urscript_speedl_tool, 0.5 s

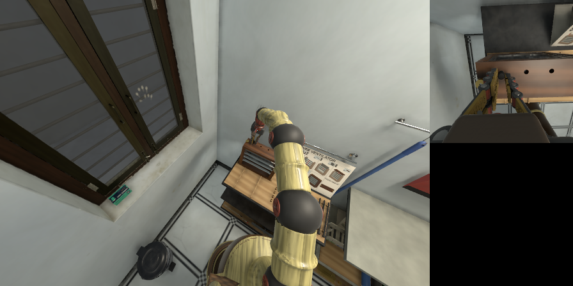R 302 844 708, 2 100 4, 84 1 -55, 15. Base. Camera 1157, 0 77 63, 100 0 0

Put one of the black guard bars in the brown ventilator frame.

speedl(in_tool([-0.001, -0.001, 0.013, 0.00, 0.01, 0.00]), a=5)
rq_move(244)
set_base([0.000, 0.000, 0.000])
